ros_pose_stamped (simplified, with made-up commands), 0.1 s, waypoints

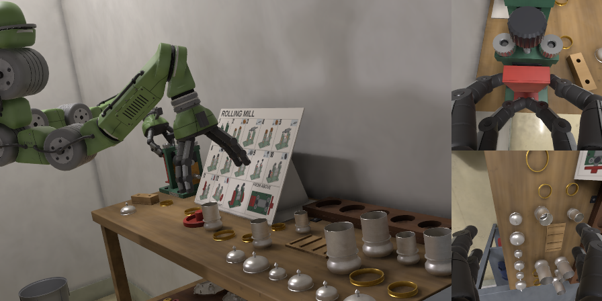R 380 -499 184, 14 -15 -98, 99 1 14, 126, tips 18 -74 147, 18 74 147, -18 74 147, -18 -74 147. L 610 249 132, 2 -60 -80, -100 -1 -1, 51, tips 19 32 146, 18 -34 146, -18 -6 145, -18 3 146. Base. Camera -187 -1583 430, 48 86 -16, 85 -50 -17
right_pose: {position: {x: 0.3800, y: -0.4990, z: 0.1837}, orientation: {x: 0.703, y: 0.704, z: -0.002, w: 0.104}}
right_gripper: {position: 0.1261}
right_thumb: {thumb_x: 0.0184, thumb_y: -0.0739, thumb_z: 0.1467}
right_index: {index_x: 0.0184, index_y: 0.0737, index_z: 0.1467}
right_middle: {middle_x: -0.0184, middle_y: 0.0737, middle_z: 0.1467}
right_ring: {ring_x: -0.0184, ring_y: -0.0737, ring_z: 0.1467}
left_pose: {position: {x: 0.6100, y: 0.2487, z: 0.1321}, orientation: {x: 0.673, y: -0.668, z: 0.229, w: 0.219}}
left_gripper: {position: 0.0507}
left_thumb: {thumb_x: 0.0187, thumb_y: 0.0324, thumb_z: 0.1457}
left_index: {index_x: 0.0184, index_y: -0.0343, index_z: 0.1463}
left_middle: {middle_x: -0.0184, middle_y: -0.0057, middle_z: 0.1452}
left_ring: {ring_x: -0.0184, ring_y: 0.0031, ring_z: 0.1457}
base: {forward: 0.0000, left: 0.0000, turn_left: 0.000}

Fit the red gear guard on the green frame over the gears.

right_pose: {position: {x: 0.3802, y: -0.4996, z: 0.1833}, orientation: {x: 0.702, y: 0.704, z: -0.003, w: 0.104}}
right_index: {index_x: 0.0184, index_y: 0.0736, index_z: 0.1467}
right_middle: {middle_x: -0.0184, middle_y: 0.0736, middle_z: 0.1467}
right_ring: {ring_x: -0.0184, ring_y: -0.0736, ring_z: 0.1467}
left_pose: {position: {x: 0.6093, y: 0.2486, z: 0.1283}, orientation: {x: 0.674, y: -0.667, z: 0.227, w: 0.222}}
left_gripper: {position: 0.0369}
left_thumb: {thumb_x: 0.0187, thumb_y: -0.0037, thumb_z: 0.1316}
left_index: {index_x: 0.0174, index_y: 0.0186, index_z: 0.1184}
left_middle: {middle_x: -0.0184, middle_y: 0.0368, middle_z: 0.1093}
left_ring: {ring_x: -0.0184, ring_y: -0.0410, ring_z: 0.1064}
base: {forward: -0.0001, left: -0.0001, turn_left: 0.000}
